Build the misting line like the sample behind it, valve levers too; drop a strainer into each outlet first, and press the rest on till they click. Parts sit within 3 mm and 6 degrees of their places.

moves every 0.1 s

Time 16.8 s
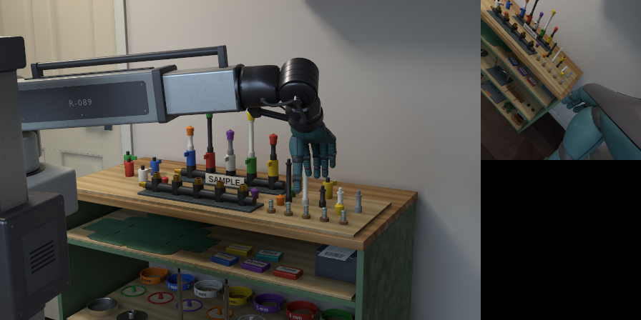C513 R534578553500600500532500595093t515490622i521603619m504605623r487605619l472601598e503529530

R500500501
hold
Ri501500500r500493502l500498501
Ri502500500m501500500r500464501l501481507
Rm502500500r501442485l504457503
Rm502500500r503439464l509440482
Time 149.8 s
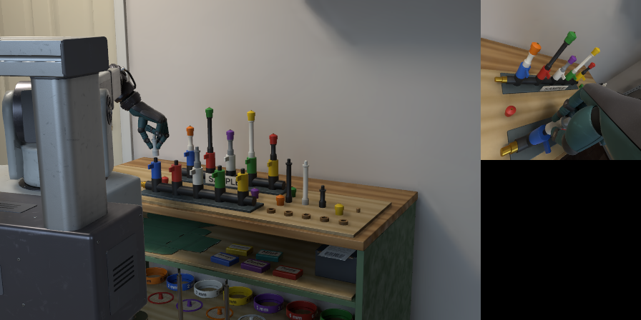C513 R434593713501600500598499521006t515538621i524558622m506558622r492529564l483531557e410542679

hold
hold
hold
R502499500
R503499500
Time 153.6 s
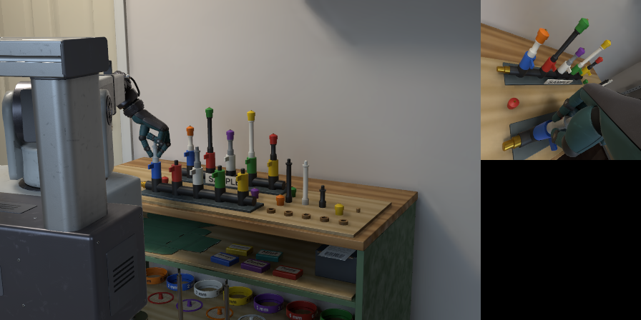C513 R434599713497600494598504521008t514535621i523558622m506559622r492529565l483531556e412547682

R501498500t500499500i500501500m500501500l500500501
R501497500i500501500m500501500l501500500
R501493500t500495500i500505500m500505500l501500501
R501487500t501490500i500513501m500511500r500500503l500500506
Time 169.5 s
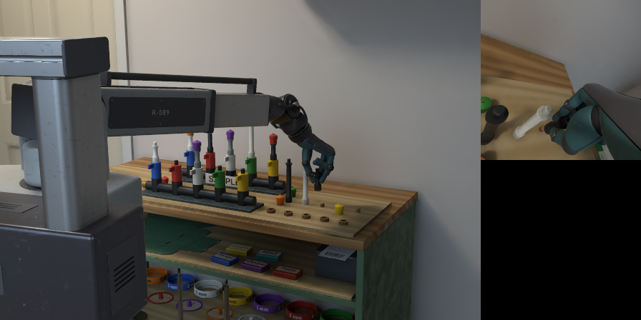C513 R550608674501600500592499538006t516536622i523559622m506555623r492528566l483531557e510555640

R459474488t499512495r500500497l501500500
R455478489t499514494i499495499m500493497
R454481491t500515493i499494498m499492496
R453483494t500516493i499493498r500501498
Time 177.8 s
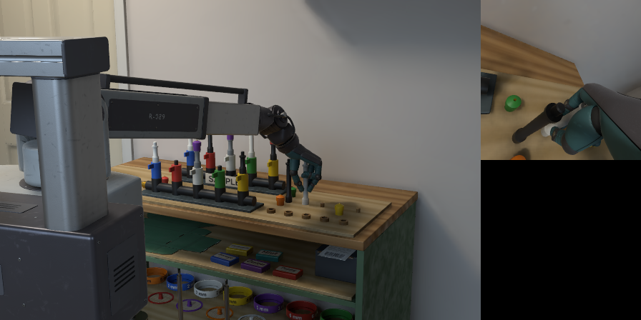C513 R544618682500600500593500538006t516537622i523560622m506557622r492531575l483531567e505563648

Ri499496499r500499496l501499496
Rr500499496l501499496
Rr500499496l501500496
Rr500499496l501500497
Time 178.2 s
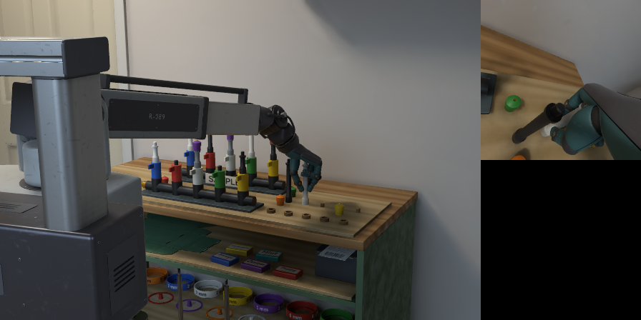C513 R544618682500600500593500538006t516537622i523560622m507557622r492529570l483530561e505563648

hold
Rt499510496r500499496l500500498
R500497501
R500493501r500500496l500501498
R500488500
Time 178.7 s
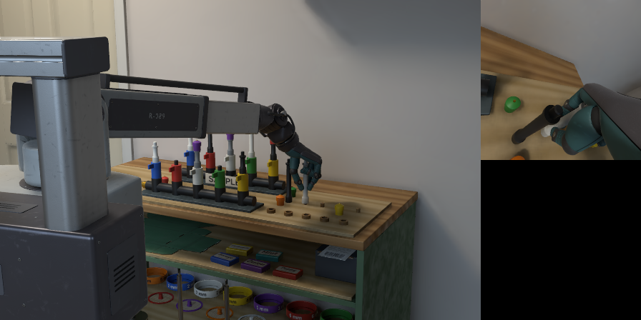C513 R544616682500600500593500538006t515537622i523559622m507557622r492529567l483530558e505562648

R500483500i500497499r500500496
R500474500
R498465501
R494456501
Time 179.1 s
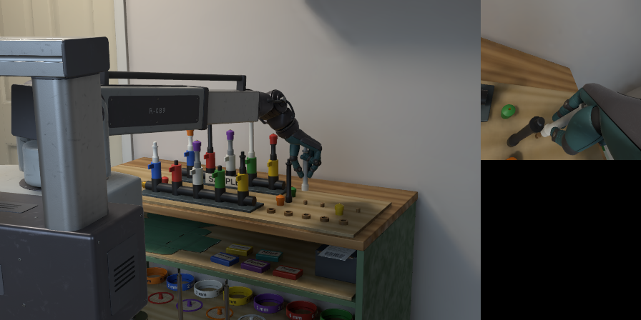C513 R543605682500600500593500538006t515537622i524559622m507557623r492529564l483531557e505553648

R488450501
R480449502t499511495m499494497l501500500
R472453503t500513495i499495499m499493497
R463462503t500515494m499492497
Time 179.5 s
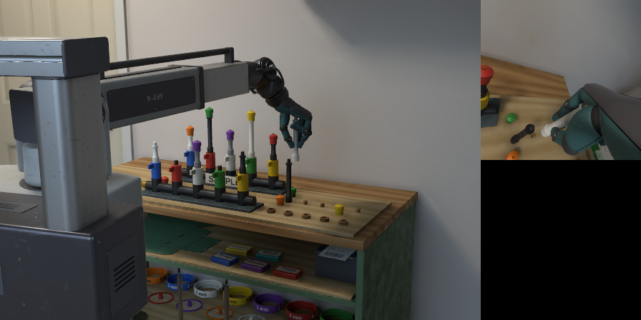C513 R535584683501600500593499538006t515537621i524559622m506557622r492529564l483531556e497535648

R455472504i499494499
R449484505t500517493i499493498m500491496
R446494505
R445504505
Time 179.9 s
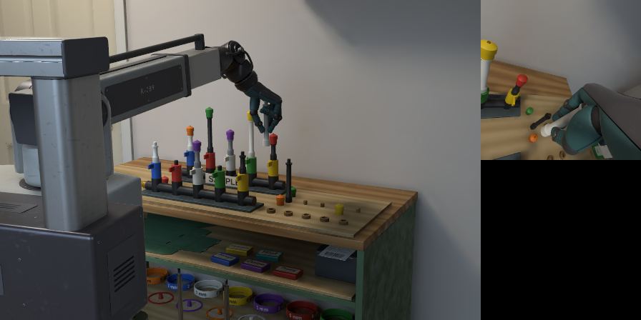C513 R513575684501600500593499538005t515538621i524559622m506556623r492529564l483531556e478528647

R446511505
R448517505
R451522505
R462523504
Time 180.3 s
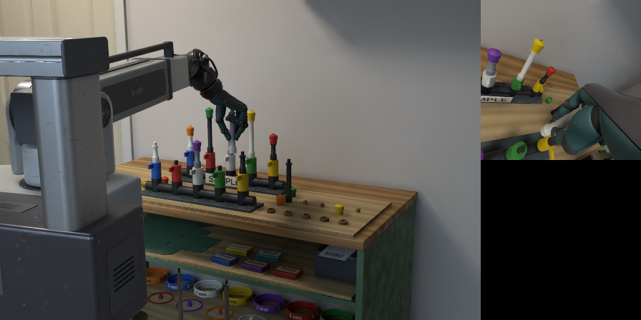C513 R490582685501600500593499538005t515538621i524559622m507556623r492529564l483531556e458533647

R475521502
R488513501
Rt500511496i499496499m499493498
hold
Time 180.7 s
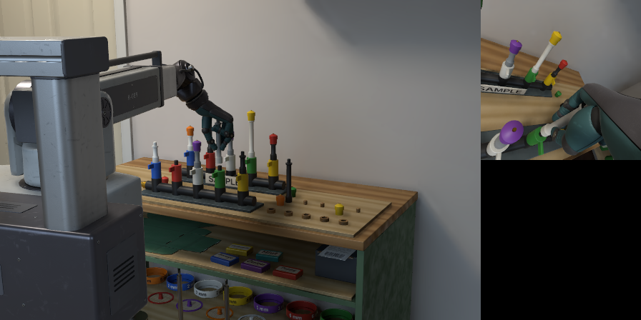C513 R483588685501600500593499538005t515537621i524559622m506556623r492529564l483531556e453538647

hold
Ri499495499
hold
R502500500
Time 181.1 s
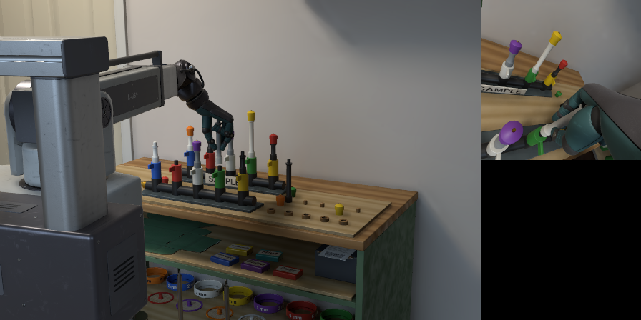C513 R483588685500600500593500538005t515537622i524559622m506556623r492529564l483531556e453538647

hold
hold
R501500501
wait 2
R501502500500500499500
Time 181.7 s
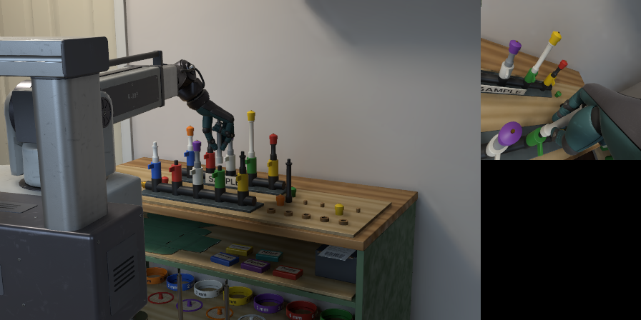C513 R483588686501600500593499538005t515537622i524559622m506556623r492529564l483531556e453538647

R501505499
R500509499
R501512500499500500500
R501513500
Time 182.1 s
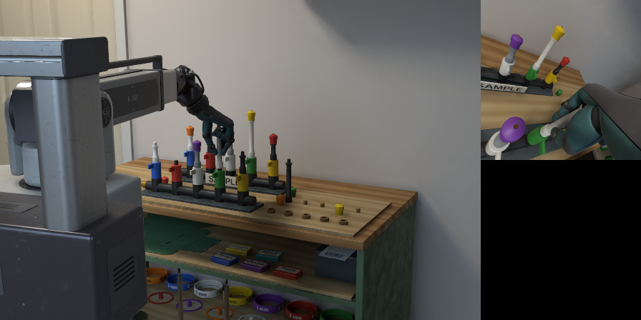C513 R483592685501600499593499538005t515537622i524559622m506556623r492529564l483531556e453541647

R501513500
R501513500
R501515501t500513495i499495498m500494496
R501514501t502516493m500493496
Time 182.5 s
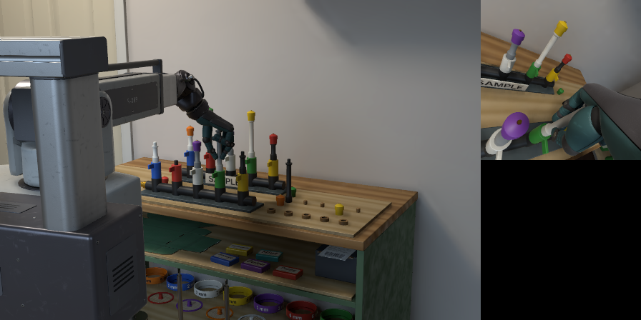C513 R483594685502600499592499538004t514537621i524558622m506554622r492529564l483531556e453544647

Rt503518493i498494498m500493496
hold
hold
R501507501t501509497i500497499m500496499r500500499
R501503501t500500499i501500500m500500501r500500501l499500500
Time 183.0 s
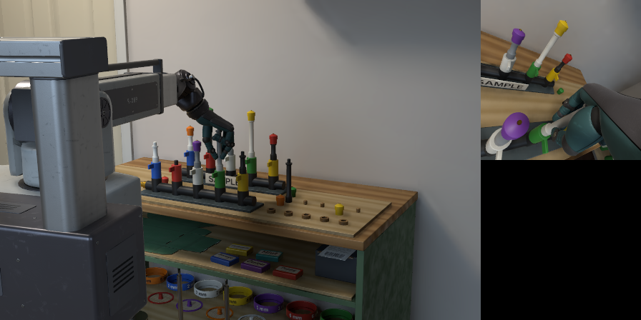C513 R483594685502600499592499538005t514537621i524558622m506554622r492529564l483531556e453544648

R501501501t500499500m500501500r499500500l499500500
R501499501i500501500r500500499l501500500
R500498500t500500499i500501500m500501499r500500499l501500500
R500496500t500500499i500502500m500502500
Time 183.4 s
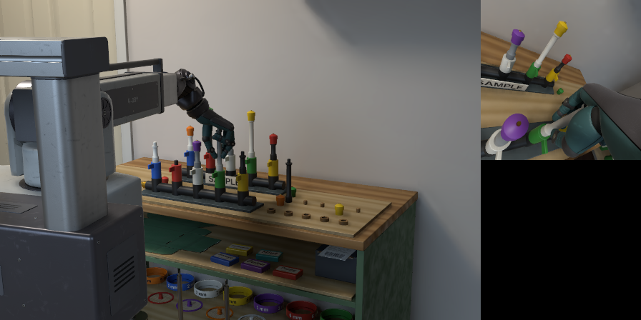C513 R483594685502600499593499538009t514535621i524560622m506557622r492529564l483531556e453543648

R501493501t500495500i500506500m500505500r500500501l500500501
R501488501t501491501i500511501m500514500r500501507l500500506
R501479500i500511501m500514500r499501506l500499507
R501471500m500508500l500501507
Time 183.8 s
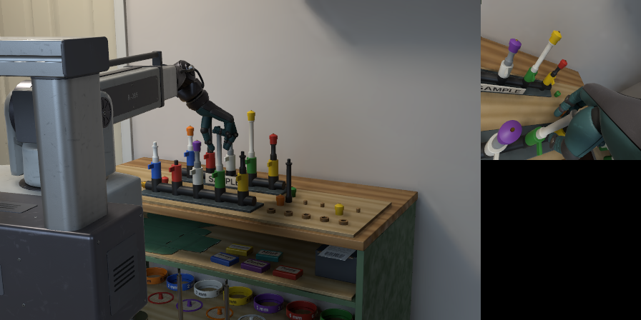C513 R484586685501600499593499538029t515527622i524571623m506570622r492529570l482530562e453538647

R501468500t500497500i500502500r499501507
R501467500r500502507l500501503
R501467500t500499500i499498500r500501504l500501502
R503469501r500501503l500501506
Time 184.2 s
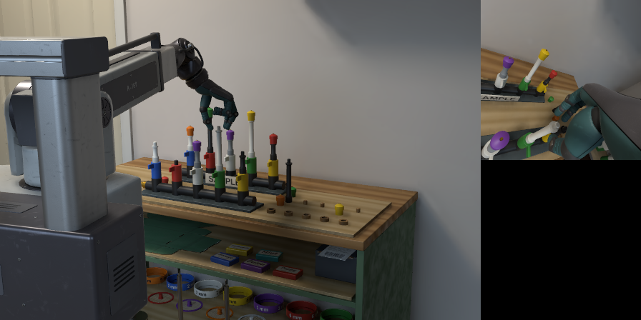C513 R484572685501600499593499538031t515525622i524571623m506570622r492531576l482531565e453526647

R517478501
R532490502
R542503503
R547513502
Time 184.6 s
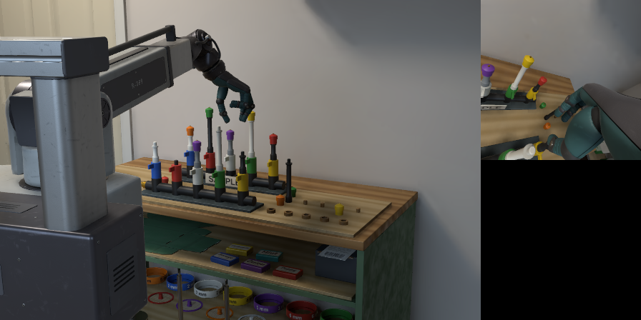C513 R497569686501600499593499538030t515525622i523570623m506570622r491531578l482532570e463522649

R548519502501500500500
R546522502
R545524502
R544526502
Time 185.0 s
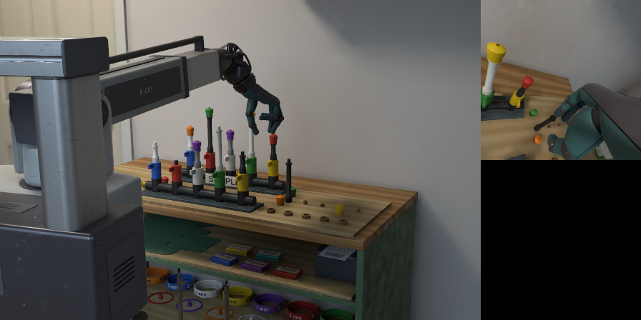C513 R517579687501600500593500538030t515525622i523570623m506570622r491531578l482532570e480529651

R542529502
R538531502
R528529502
R517524501
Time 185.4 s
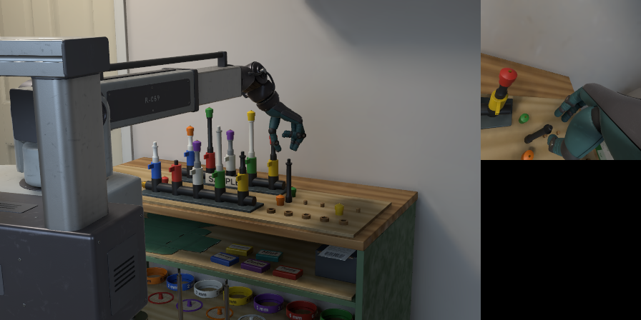C513 R531591688501600500593500538030t515525622i523570623m506570622r491531578l482532570e494540653

R507514500
R502505500
hold
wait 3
R499500501
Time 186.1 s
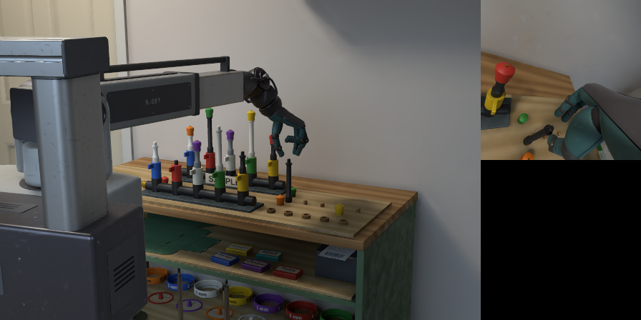C513 R532593688501600500593499538030t515525622i523570623m506570622r491531578l482532570e495543653

hold
hold
hold
R500516500t500503500i500497500m500498500
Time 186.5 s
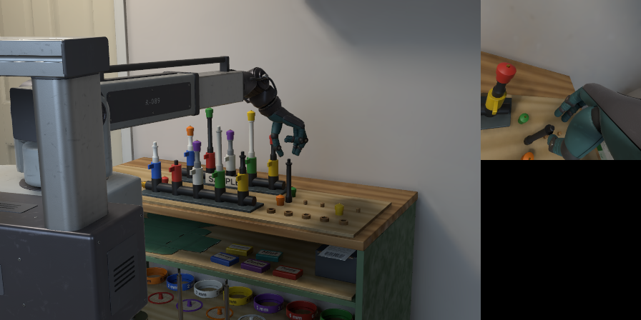C513 R532594688501600500593499538030t515525622i523570623m506570622r491531578l482532570e495543653

R500532500t500505500i500496500m500496500
R500543501i500495500
R500545501t500504500i500495500m500496500
R500539501t500504500i500495500m500496501
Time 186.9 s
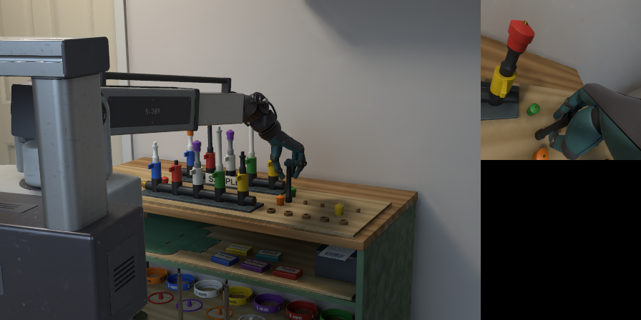C513 R532612689501600500593499538020t515530622i523564623m506565622r491531578l482532570e495557653

R501528500t500504500i500495499
R501515500t500504500i500495499m500496500
R500505500t500504500m500494500
Rt500504500i500499500
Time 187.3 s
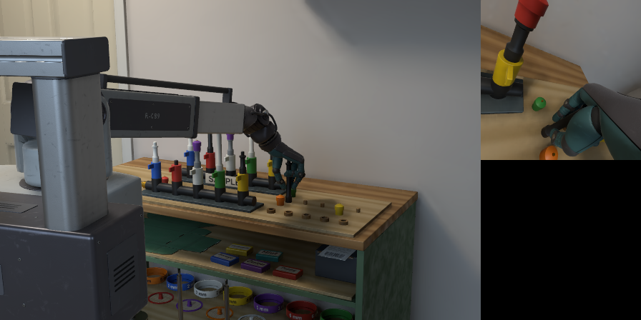C513 R532618689501600500592499538010t515535622i523559622m506560623r491531578l482532570e495563653

Rt500504500m500495500
Rt500499500i500499500m500499500
Rt500501499i501500500m500498499
Rt501508497i500498499m500495497r500500498
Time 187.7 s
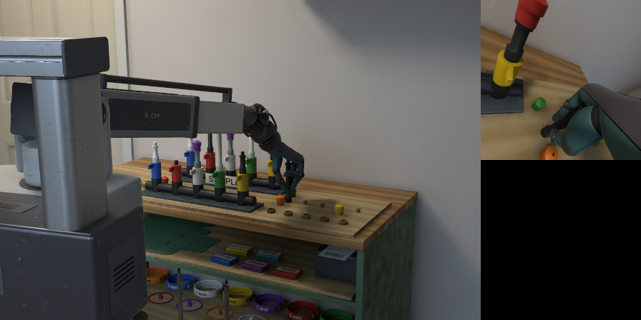C513 R532617689501600500593499538009t515535622i524559622m506558623r491531578l482532570e495563653

Rt502515494i499495498m500492496r500499496l501500497
Rt502519493i498492498m500490496l501499496
Rt501517493r500499496l502499496
Rt500511496i499496499m499493497r500499496l501499496
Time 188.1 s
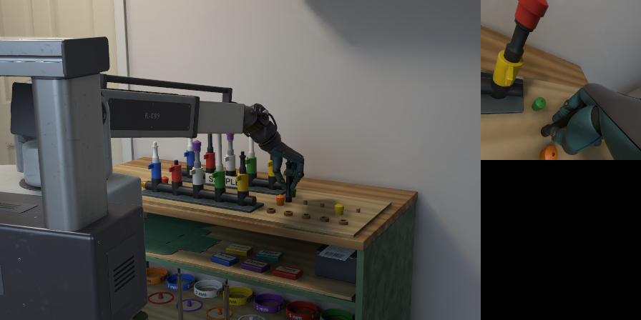C513 R532618689501600500593499538005t516537621i523558622m507558623r492530575l483531565e495563653

Rr500499496l501500496
Rr500499496l501499496
R500497500r500499496l501500496
R501493500r500499496
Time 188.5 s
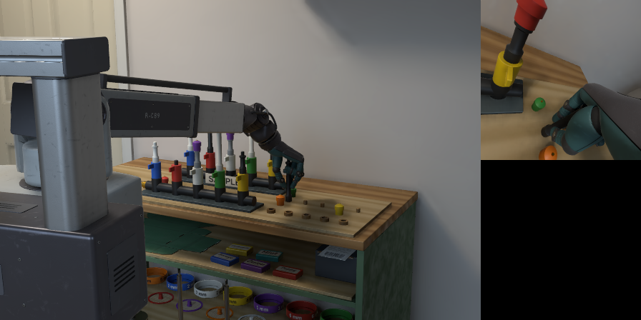C513 R532617688501600500592499538006t516537622i523558622m506557623r492529570l484530560e495563653

R501488501
R499484502r500499496l500500498
R492482507
R483481514t500511496r500500496
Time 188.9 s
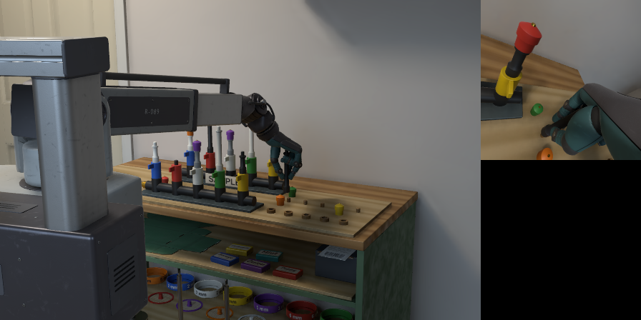C513 R530610691501600500593499538006t516537622i523558622m506557623r492528567l483530557e494557654

R473481522
R465480526
R460481525t500512495r500500497
R458482523t500514495i499495499m500492497
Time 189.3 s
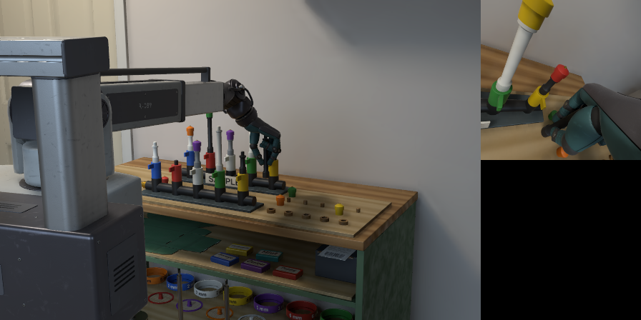C513 R514601700501600500593499538006t515537622i523558622m506557623r492528565l483531557e481550663

R456483520t500516493i499494498m500491496
R454484517500500501500t500517493r500501498
R453485513
R453485510t500516493
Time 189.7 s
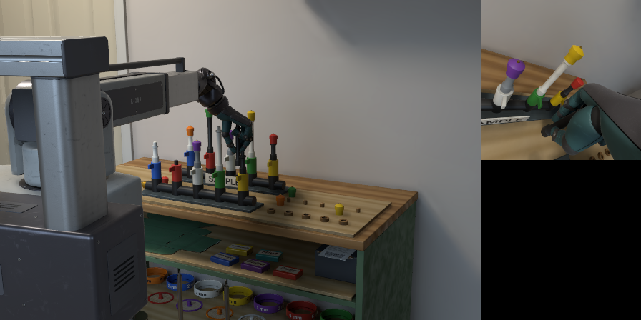C513 R493594707501600500593499538005t515537621i523558622m506558623r492529564l483530557e464544668

R452487507
R451487504
R451488501
R451490498
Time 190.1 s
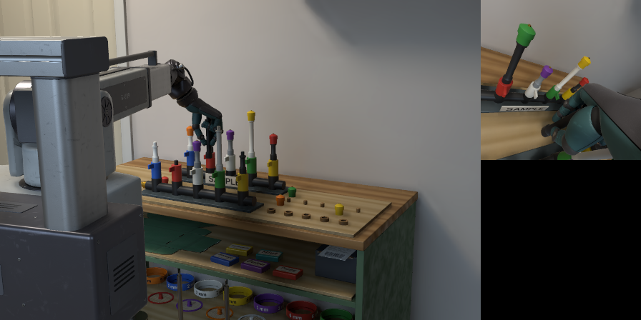C513 R471589707501600500593499538005t515537621i523558622m506558623r493529564l483530557e446539669

R451492496
R452493494
R461498494
R473502495
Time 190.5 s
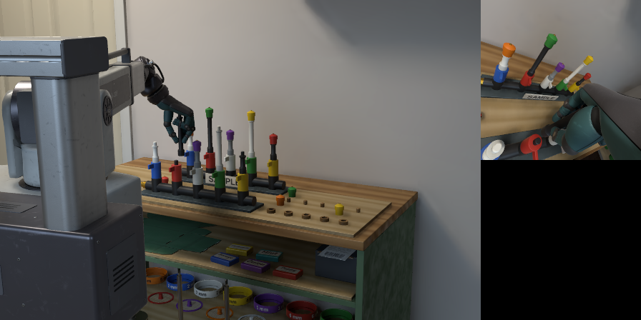C513 R452587704501600500593499538005t515537621i523558622m506558623r493529564l483530557e429537666

R487503497t500513495i499495499m500492496l500501500
R497501499t499510496i500496499m500493497
hold
Ri499496499
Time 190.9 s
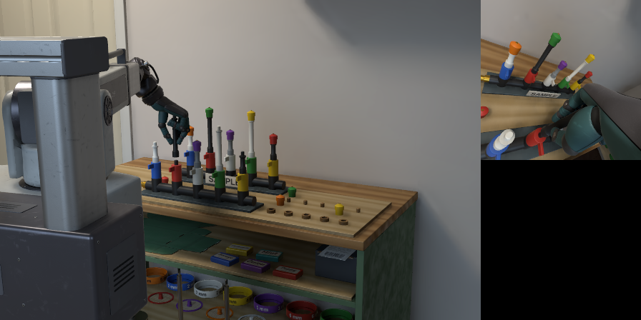C513 R450587704501600500593499538006t515537622i524557622m507558623r492529564l483531556e426538665

Rt500511496i499497499
hold
hold
R502500500
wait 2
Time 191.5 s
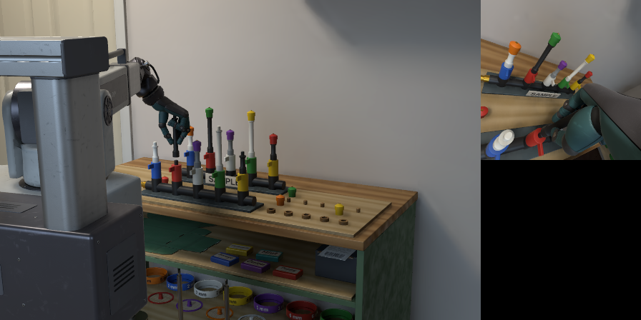C513 R450587704501600500593499538006t514537622i524557622m507558623r492529564l483531556e426538665

hold
R501503500499501499500
R501507500
R501511500
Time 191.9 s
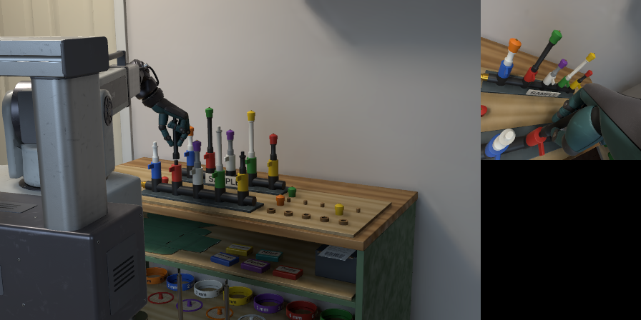C513 R450589704502600499593499537006t514537622i524557622m507558623r492529564l483531556e426539665

R501513500
R501513500
R501513500
R501513500t502511496
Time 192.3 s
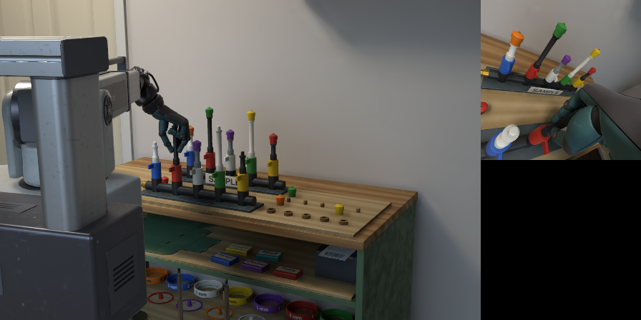C513 R450594703502600500593498537005t515537621i524557622m507558623r492529564l483531556e426543665

R501516500t502513495m499492496
R501514501t502516494i499495499
Rt502517493i498494498m499491496
hold
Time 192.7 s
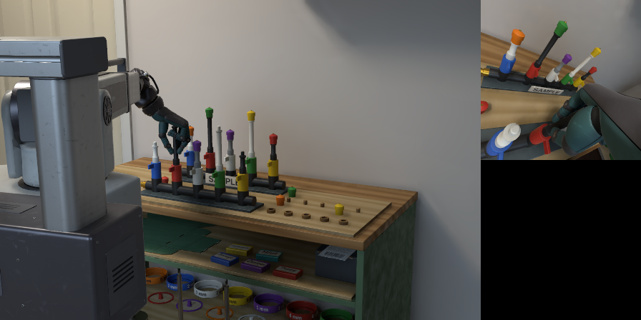C513 R450595703502600500593498537005t515537621i523556622m506557622r492529564l483531556e426544666

hold
R502508500t502513495i499496499m500494498
R502503500t501505499i500499500m500498500
R501501500t500499500i501500500m500501500r500500501
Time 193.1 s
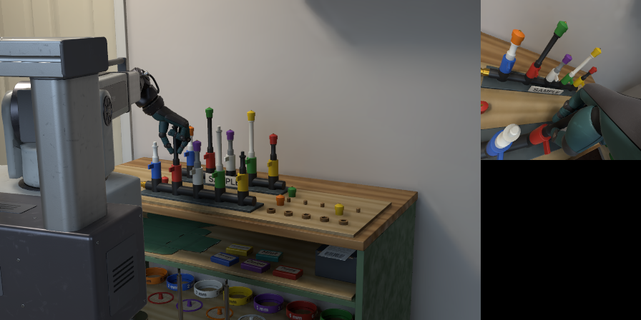C513 R450594704501600499593499537006t514536622i523557622m506557623r492529564l483531556e426544666

R501499500r500500501
R501498500i500501500m500501499r500500499
R501497500t500500499i499501500r500500499
R501493500t500498500i499504501m500503500r499500500
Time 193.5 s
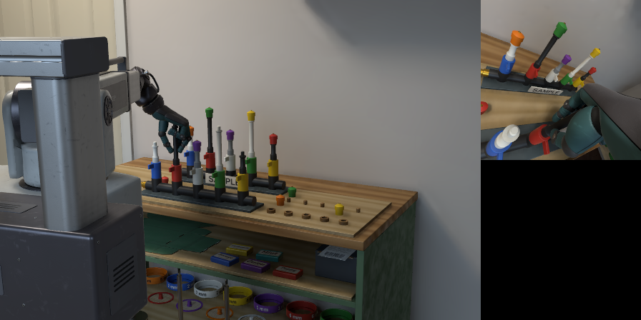C513 R450593704502600499593499537010t514534621i523559622m506559622r493529564l483531556e426543665

R501488500t500493500i500509501m500508500r500500503l500500502
R501479500t501490500i500513500m500512500r500499506l500500508
R501471501t501489500i500512500m500511500r499501509l500500510
R502467500i500507500m500507501l500500505
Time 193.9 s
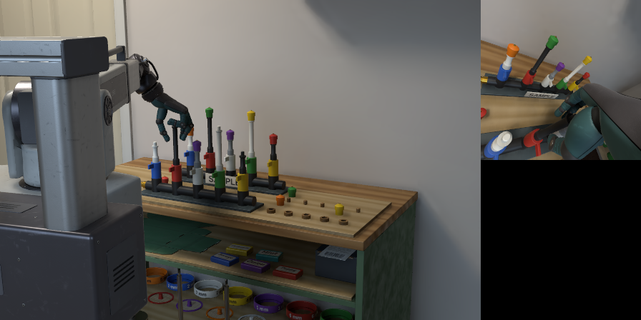C513 R450583704502600499593499537033t515524621i523572623m506571622r492529572l483531564e426536665

R502467500r499502505l500500505
R501467500r500501503l500500504
R504468501r500501503l500500504
R519479500
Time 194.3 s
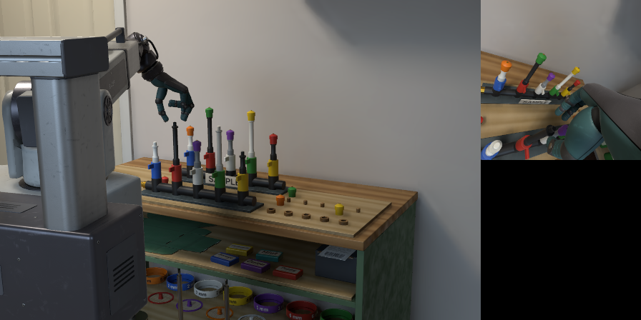C513 R452569704502600499593499537037t515521621i523573623m506573623r491531577l482531568e426523665

R535492499500502500500l500501502
R547506498500503500500
R551517498500503500500
R551524498500503500500l500501502
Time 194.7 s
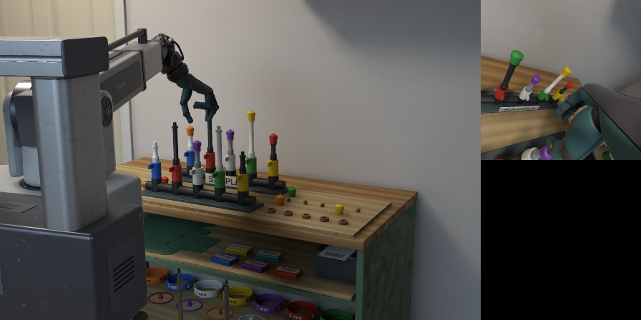C513 R471573703501600499594499533037t515521621i523573623m506573623r491531578l482532569e441524666

R551526498500503500500
R550527498501503500500l500501501
R549529498501503500500
R548530498500503499500
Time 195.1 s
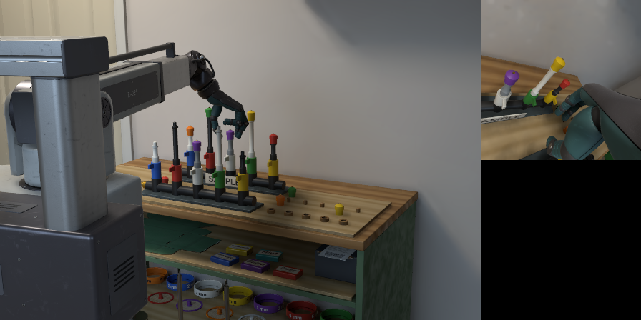C513 R493585703500600499596500529037t515521621i523573623m506573623r491531578l482532570e459534667

R548530498500503499500
R547530498501503500500
R547531498501503500500
R547532498500503499500
